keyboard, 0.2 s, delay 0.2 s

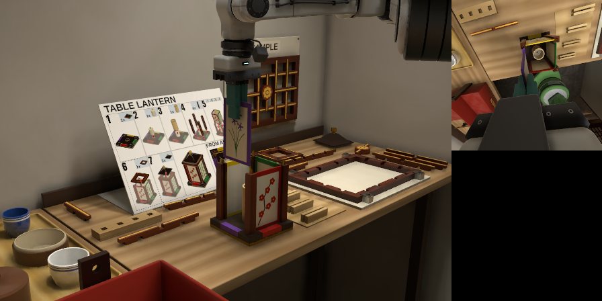R 24 220 1065, 0 100 0, 76 0 65, 6. Base. Camera 511, 0 28 96, 100 0 0

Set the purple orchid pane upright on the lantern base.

> f5 x6
